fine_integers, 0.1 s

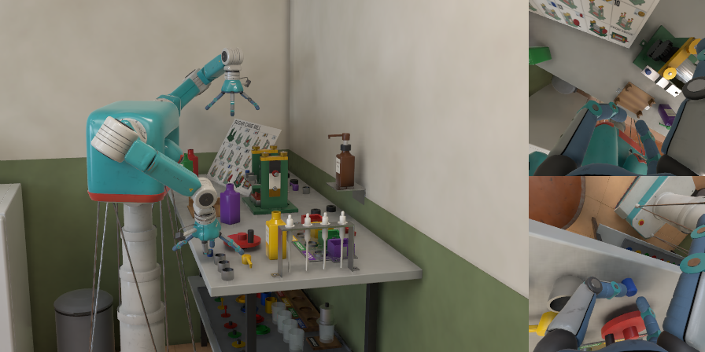R 295 -407 10, 2 33 -94, 10 94 34, 27, tips 0 7 113, 99 0 105, 0 48 123, -97 0 107. L 310 349 342, -1 1 -100, 100 8 -1, 126, tips 0 98 105, -7 0 111, 0 -99 106, -46 0 123. Base. Camera 513 -2303 646, -3 98 -21, 100 3 0
29482,-40674,989,1550,30854,5339,2727,0,731,11282,9936,0,10543,0,4798,12345,-9734,0,10692,30973,34855,34164,-21273,-22968,46,12610,0,9828,10522,-686,0,11066,0,-9851,10628,-4642,0,12330,0,0,0

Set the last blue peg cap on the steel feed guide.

29540,-40351,29,1563,30842,5325,2683,0,680,11248,9908,0,10570,0,4763,12344,-9751,0,10588,30963,34867,34166,-21271,-22969,48,12610,0,9833,10515,-697,0,11066,0,-9899,10579,-4666,0,12346,11,1,6
